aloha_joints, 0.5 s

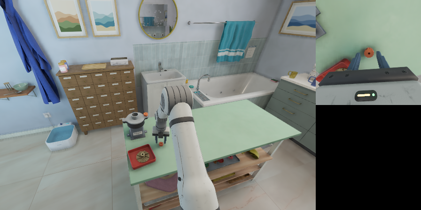R joints 2 48 94 0 38 13, 639 -25 861, -1 0 -100, -27 -96 0, 47. Torso joints 547. Camera 11 131 1598, 81 -18 -55, -21 -98 0
[0.044, 0.846, 1.636, 0.003, 0.667, 0.232, 0.42, 0.547]

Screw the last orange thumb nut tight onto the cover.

[0.045, 0.852, 1.637, 0.001, 0.660, 0.146, 0.42, 0.547]
